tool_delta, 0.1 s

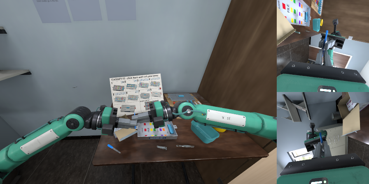R -14 305 287, -97 22 -4, 22 97 1, 9. L -20 304 258, 97 22 4, 22 -97 0, 6. Base. Camera 1295, 0 50 86, 100 0 0

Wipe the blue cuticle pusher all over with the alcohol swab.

R499501500519500499499 L501498500481500500494 B500500500
